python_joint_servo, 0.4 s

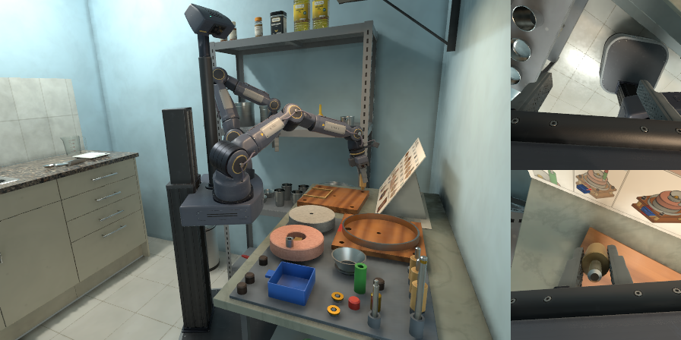R joints -44 83 -49 44 29 59 17, 645 95 90, 26 1 -97, 4 -100 0, 29. L joints -12 -16 -27 129 -30 63 4, 252 336 213, 0 0 -100, 7 -100 0, 110. Torso joints 547. Base. Camera 180 -1244 503, -2 97 -25, 100 1 -5
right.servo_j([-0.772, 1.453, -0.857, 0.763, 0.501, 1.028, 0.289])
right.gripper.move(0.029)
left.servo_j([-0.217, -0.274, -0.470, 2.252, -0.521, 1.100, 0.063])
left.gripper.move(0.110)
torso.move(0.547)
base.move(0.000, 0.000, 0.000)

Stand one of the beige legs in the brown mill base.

right.servo_j([-0.765, 1.474, -0.848, 0.768, 0.503, 1.001, 0.290])
right.gripper.move(0.000)
